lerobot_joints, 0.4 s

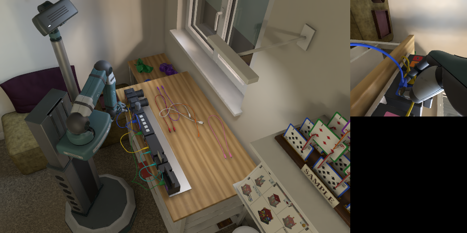R joints -90 65 121 -63 -59, 80 502 842, 51 50 -70, -68 73 2, 6, tips 15 32 124, 17 60 125, 7 45 63. Torso joints 758. Base. Camera 767 -743 2351, -16 64 -75, 96 29 4
{"j1.pos": -90.0, "j2.pos": 64.7, "j3.pos": 121.2, "j4.pos": -62.6, "j5.pos": -58.8, "grip.pos": 6, "thumb_x.pos": 14.6, "thumb_y.pos": 31.8, "thumb_z.pos": 124.2, "index_x.pos": 16.9, "index_y.pos": 60.1, "index_z.pos": 125.1, "middle_x.pos": 6.6, "middle_y.pos": 44.7, "middle_z.pos": 62.8, "t1.pos": 758.4, "forward.pos": 0.0, "left.pos": 0.0, "turn_left.pos": 0.0}

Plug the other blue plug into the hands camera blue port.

{"j1.pos": -89.6, "j2.pos": 65.0, "j3.pos": 120.4, "j4.pos": -62.8, "j5.pos": -58.6, "grip.pos": 0, "thumb_x.pos": 19.6, "thumb_y.pos": 70.8, "thumb_z.pos": 105.2, "index_x.pos": 22.9, "index_y.pos": 23.1, "index_z.pos": 104.1, "middle_x.pos": 6.6, "middle_y.pos": 44.7, "middle_z.pos": 62.9, "t1.pos": 758.4, "forward.pos": 0.0, "left.pos": 0.0, "turn_left.pos": 0.0}
